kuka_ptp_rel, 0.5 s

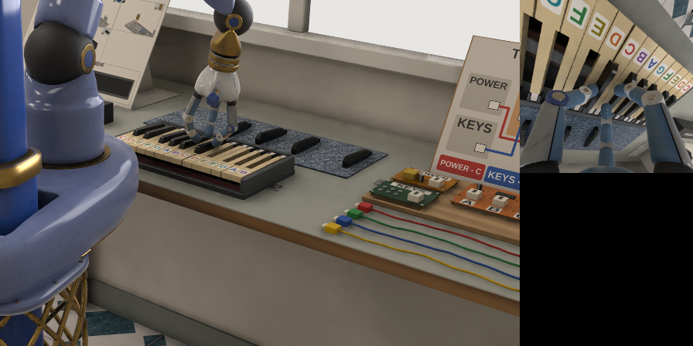R joints -1 27 -36 127 41 43 -142, 382 -132 64, 4 19 -98, 25 95 20, 28, tips 0 -23 147, 19 11 147, -19 11 147. Torso joints 515. Base. Camera -1140 -750 611, 89 29 -35, 33 -94 5

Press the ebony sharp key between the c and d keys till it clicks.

PTP_REL {A1 1.04, A2 0.55, A3 0.69, A4 -0.04, A5 1.00, A6 -0.10, A7 -1.29}
GRIP(27.5)
